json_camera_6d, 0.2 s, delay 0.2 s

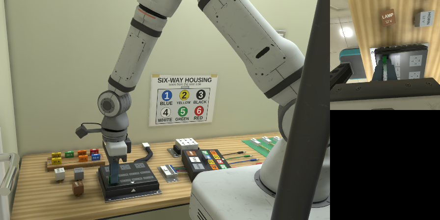R -147 192 815, -7 95 30, -35 -30 89, 8. Base. Camera 488, 7 -95 -30
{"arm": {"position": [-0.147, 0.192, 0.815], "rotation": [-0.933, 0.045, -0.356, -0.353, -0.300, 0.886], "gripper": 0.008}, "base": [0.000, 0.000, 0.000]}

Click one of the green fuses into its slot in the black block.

{"arm": {"position": [-0.147, 0.192, 0.815], "rotation": [-0.933, 0.045, -0.356, -0.353, -0.301, 0.886], "gripper": 0.024}, "base": [0.000, 0.000, 0.000]}
